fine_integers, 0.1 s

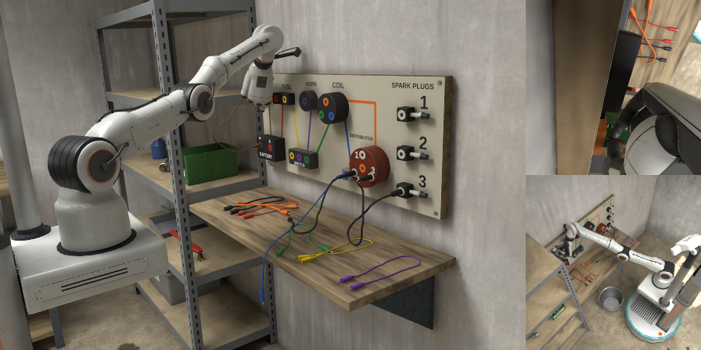R 805 492 1139, 35 90 -27, -28 -18 -94, 0, tips 23 54 154, 26 80 158, 9 64 89, -15 61 79, -32 60 72. Base. Camera -118 -1049 1315, 49 83 -26, 85 -52 -7
80482,49157,113944,-17774,5170,-1256,0,2264,5389,15449,2557,7971,15837,914,6352,8866,-1478,6077,7930,-3153,6002,7249,0,0,0

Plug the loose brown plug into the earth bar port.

80781,49107,114081,-17769,5079,-1354,0,2284,5274,15448,2561,8051,15835,913,6360,8866,-1511,6121,7881,-3088,5992,7250,-7,8,-4
